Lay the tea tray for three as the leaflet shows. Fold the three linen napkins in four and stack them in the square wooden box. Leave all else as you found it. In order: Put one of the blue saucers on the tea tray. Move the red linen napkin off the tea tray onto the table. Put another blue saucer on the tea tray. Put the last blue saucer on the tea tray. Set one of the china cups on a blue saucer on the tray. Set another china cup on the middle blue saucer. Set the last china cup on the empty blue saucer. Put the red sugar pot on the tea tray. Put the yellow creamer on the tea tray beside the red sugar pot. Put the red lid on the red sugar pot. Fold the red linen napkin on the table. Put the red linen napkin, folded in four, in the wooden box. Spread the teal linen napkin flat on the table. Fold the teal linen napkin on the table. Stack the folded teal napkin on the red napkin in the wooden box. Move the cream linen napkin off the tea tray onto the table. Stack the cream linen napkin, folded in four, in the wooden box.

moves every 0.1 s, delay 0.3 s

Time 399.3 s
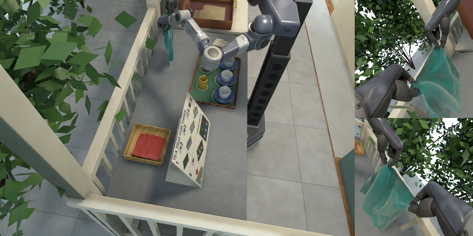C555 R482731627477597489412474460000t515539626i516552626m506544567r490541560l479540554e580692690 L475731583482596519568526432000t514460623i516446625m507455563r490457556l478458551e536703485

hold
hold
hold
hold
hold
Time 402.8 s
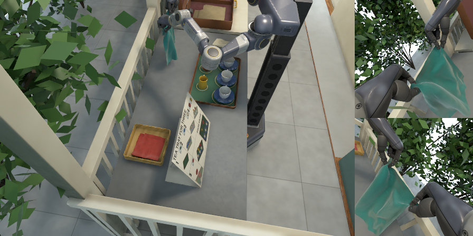C555 R482731627477597489412474460000t514539626i516552626m506544567r490541560l479540554e580693690 L474731583482596519568526432000t514460623i516446625m507455563r490457556l478458551e535703485

hold
hold
hold
hold
hold
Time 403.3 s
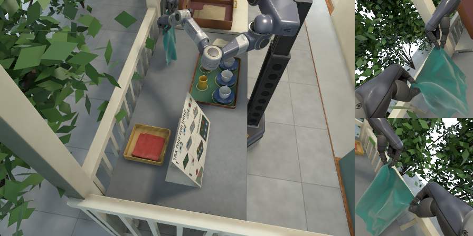C555 R482731627477597489412474460000t514539626i516552626m506544567r490541560l479540554e580693690 L474731583482596519568526432000t514460623i516446625m507455563r490457556l478458551e535703485

hold
hold
hold
hold
hold
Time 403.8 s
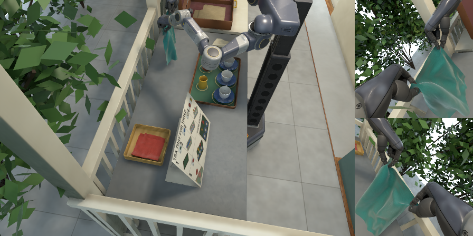C555 R482731627477597489412474460000t514539626i516552626m506544567r490541560l479540554e580693690 L474731583482596519568526432000t514460623i516446625m507455563r490457556l478458551e535703485

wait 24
R504500500 L504500500
R506500501 L506500501
R510500502501500499500 L510500502499500499500
R514500503501500498500 L514500504
R518501504 L518501505498499499500
R521501505501501498500 L521502505498499498500
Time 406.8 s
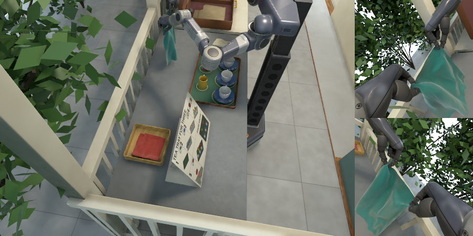C555 R484731627477597489412474460000t514539626i516552626m506544567r490541560l479540554e582692691 L476731583482597519568526432000t514460623i516446625m507455563r490457556l478458551e536702485

R523502506501501497500e515494507 L523502507498500498500
R524502506501500497500 L524502507498500498500
R524502506501500498500 L524501507498499498500e498491504
R524502505501500498500 L524502506498499498500
R524502505501500497500 L524502507498500498500
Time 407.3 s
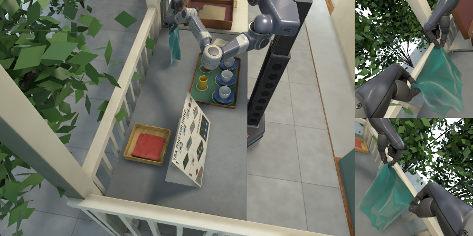C555 R494732630481598491411479460000t514539626i516552626m506544567r490541560l479540554e590690695 L486732586485598515569522431000t514460623i516446625m507455563r490457556l478458551e535701485

R523502506501501497500e515502506 L524502507498500497500
R523502506502501497500e513510506 L524501506498499497500
R524502506e515508505 L524502506498499498500
R524502506501500498500e518502505 L524502507498500498500
R524502505501500497500 L524502507498500498500
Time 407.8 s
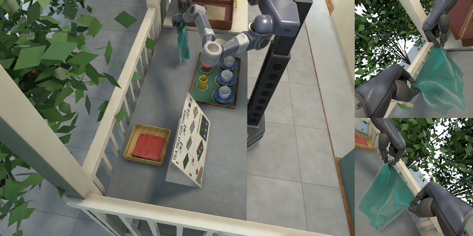C555 R507734634485599493410484461000t514539626i516552626m506544567r490541560l479540554e599692698 L499734589489599511571516432000t514460623i516446625m507455563r490457556l478458551e534697488

R523502505501500497500 L523502506498499498500
R521502505501500497500 L522502505498499498500
R518501504 L519501504
R515501503501501498500 L515501504499500499500
R511501502 L511500502499500499500e498496506
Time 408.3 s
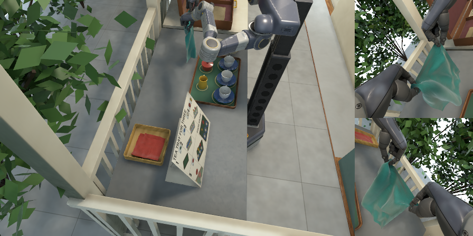C555 R521735637490599495409489461000t514539625i517552626m506544567r490541560l479540554e610693701 L513735593492599507573510432000t514460623i516446625m507455563r490457556l478458551e532694492

R507500501 L508501501e499496503
R504502500 L504503500
R501505499 L500505500
R499510499 L498510499500499500500
R497514500500501500500e496503500 L498514499500498500500
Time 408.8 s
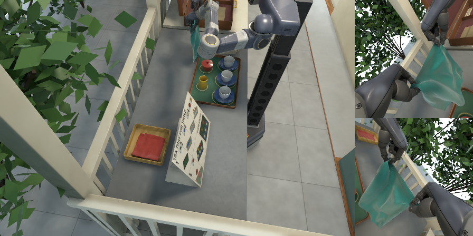C555 R526736639492600496408491461000t514539625i516552626m506544567r490541560l479540554e614693701 L518736594493600506573509432000t514460623i516446625m507455563r490457556l478458551e531693495

R496518500500502500500 L497518499
R495521501501502500500 L494521500500499500500
R492523501500502500500 L491523500500498500500e499511500
R490521501e491510500 L491521500501498501500
R494512501500501501500e495503500 L493512499
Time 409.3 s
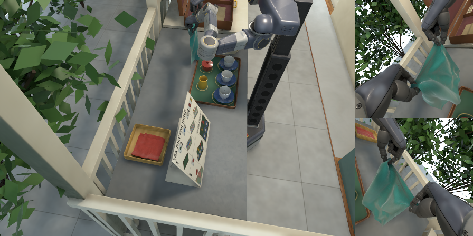C555 R524744639492600496408491463000t514539625i517552626m506544567r490541560l479540554e612696701 L516744594494600505574508433000t514460623i516446625m507455563r490457556l478458551e531698495

R499503500e498500500
Re499501500
L502499499500500500500
hold
hold
